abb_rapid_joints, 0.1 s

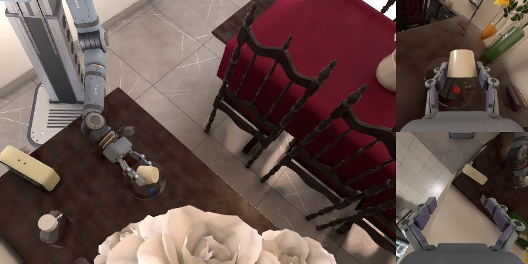R joints 107 -22 11 7 -116 25, 607 21 408, 0 0 -100, 0 100 0, 106. L joints 14 12 77 -59 -47 -70, 644 462 64, 66 72 -23, 70 -46 55, 61. Torso joints 823. Camera 965 471 1051, -43 15 -89, 6 99 14
T_ROB_R: MoveAbsJ [106.8,-22.4,10.5,6.9,-115.9,24.5], vmax, fine, tool0;
T_ROB_R: g_MoveTo 105.9;
T_ROB_L: MoveAbsJ [13.7,11.7,77.5,-59.0,-46.9,-70.1], vmax, fine, tool0;
T_ROB_L: g_MoveTo 61.1;
Set_torso [823.4];

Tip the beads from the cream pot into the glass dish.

T_ROB_R: MoveAbsJ [106.6,-22.3,10.9,6.9,-116.1,24.5], vmax, fine, tool0;
T_ROB_L: MoveAbsJ [13.9,11.7,77.4,-59.0,-46.9,-70.1], vmax, fine, tool0;
T_ROB_L: g_MoveTo 51.4;
